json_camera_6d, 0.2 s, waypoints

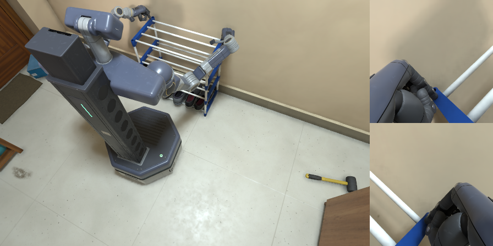R 243 -539 1383, -1 0 100, 5 -100 0, 0, tips 22 44 81, 16 52 126, 6 43 75, -10 40 66, -23 38 60. L -254 -739 1522, 46 19 87, -63 76 17, 0, tips 21 -44 81, 16 -55 127, 6 -44 74, -10 -40 66, -22 -39 60. Base. Camera 1586, -5 -48 -88
{"right": {"position": [0.243, -0.539, 1.383], "rotation": [-0.999, -0.045, -0.008, 0.045, -0.999, 0.001], "gripper": 0.000, "thumb": [0.022, 0.044, 0.081], "index": [0.016, 0.052, 0.126], "middle": [0.006, 0.043, 0.075], "ring": [-0.010, 0.040, 0.066], "little": [-0.023, 0.038, 0.060]}, "left": {"position": [-0.254, -0.739, 1.522], "rotation": [0.626, 0.626, -0.465, -0.631, 0.757, 0.169], "gripper": 0.000, "thumb": [0.021, -0.044, 0.081], "index": [0.016, -0.055, 0.127], "middle": [0.006, -0.044, 0.074], "ring": [-0.010, -0.040, 0.066], "little": [-0.022, -0.039, 0.060]}, "base": [0.000, 0.000, 0.000]}

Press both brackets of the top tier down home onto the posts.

{"right": {"position": [0.242, -0.532, 1.396], "rotation": [-0.999, -0.045, -0.015, 0.045, -0.999, 0.030], "gripper": 0.000, "thumb": [0.022, 0.044, 0.081], "index": [0.018, 0.043, 0.123], "middle": [0.006, 0.043, 0.075], "ring": [-0.010, 0.040, 0.066], "little": [-0.022, 0.038, 0.061]}, "left": {"position": [-0.253, -0.729, 1.539], "rotation": [0.626, 0.623, -0.469, -0.647, 0.751, 0.134], "gripper": 0.000, "thumb": [0.021, -0.044, 0.081], "index": [0.019, -0.038, 0.121], "middle": [0.007, -0.043, 0.074], "ring": [-0.010, -0.040, 0.067], "little": [-0.022, -0.038, 0.061]}, "base": [0.000, 0.000, 0.000]}
